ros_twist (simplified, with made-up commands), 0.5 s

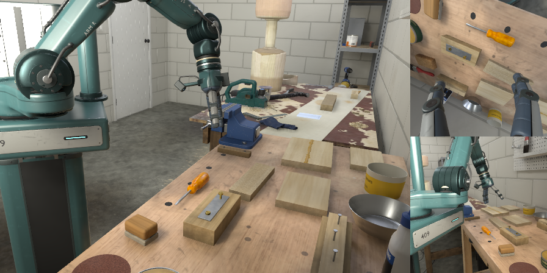R 195 436 192, 34 5 -94, -87 39 -30, 106, tips 0 -63 122, 10 62 123, -10 62 123. Camera 890 146 417, -88 33 -33, 34 94 3

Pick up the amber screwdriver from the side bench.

twist: {linear: {x: -0.034, y: -0.029, z: -0.050}, angular: {x: -0.86, y: -0.03, z: 1.04}}
gripper: {position: 0.106}
thumb: {thumb_x: 0.000, thumb_y: 0.000, thumb_z: 0.000}
index: {index_x: 0.000, index_y: 0.000, index_z: 0.000}
middle: {middle_x: 0.000, middle_y: 0.000, middle_z: 0.000}
